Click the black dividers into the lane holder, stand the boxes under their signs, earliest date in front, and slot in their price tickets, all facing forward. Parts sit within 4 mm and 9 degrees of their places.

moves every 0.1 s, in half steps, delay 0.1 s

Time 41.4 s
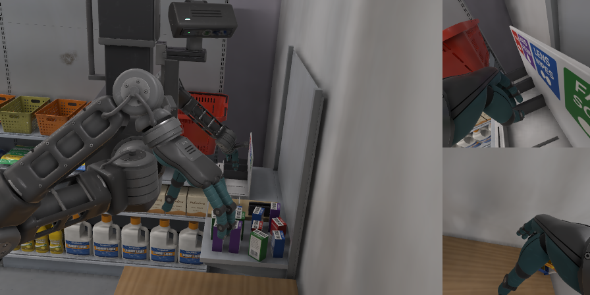C522 R492601412500600500589500455096t515488623i521606624m504606625r487607622e404611409 L530717716522597508498508400014t515468624i524438626m506439625r490460565e449615676

L505494384496502500500
L507496384m500499500
L507498384494502502500
L513498385
L525496389494502502500
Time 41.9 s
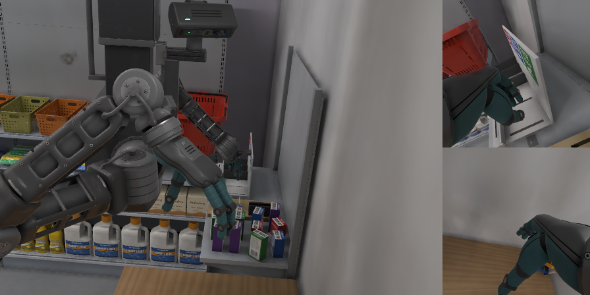C522 R492601412500600500589500455096t515488623i521606624m504606625r487607622e404611409 L531715687522597505497506400015t515468624i524438626m506438625r490460566e449616676

L545498394494502500500
L562498403
L574500413496500500500e569560483
L580502418496502502500e577558477
L573508435
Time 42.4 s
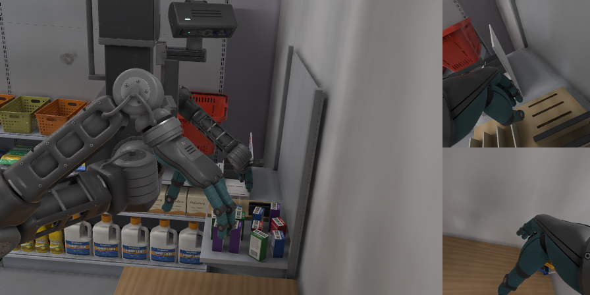C522 R492601412500600500589500455096t515488623i521606624m504606625r487607622e404611409 L545714659521598501496501400015t515468624i524438626m506438625r490460566e465631673

L550520454498500500500
L527518475
L510510492
hold
hold
